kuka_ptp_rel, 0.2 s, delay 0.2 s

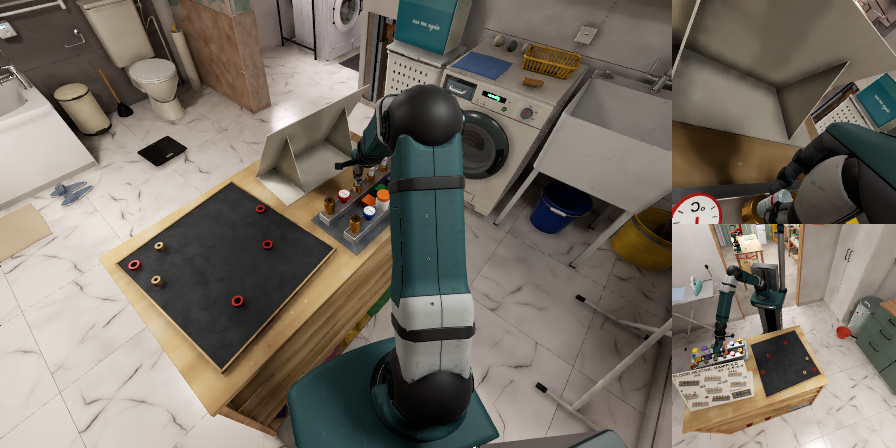R joints 14 40 98 5 0, 672 -139 106, 0 0 -100, 97 -24 0, 1, tips 11 35 125, 19 58 125, 7 45 69. Torso joints 713. Base. Head -18 52. Camera 12 150 778, 59 -19 -79, -31 -95 0

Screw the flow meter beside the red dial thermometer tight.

PTP_REL {A1 0.00, A2 -0.04, A3 0.06, A4 -0.03, A5 0.00}
GRIP(0.3)
SET_thumb({thumb_x -3.9, thumb_y -18.2, thumb_z 6.7})
SET_index({index_x -3.8, index_y 16.8, index_z 6.0})
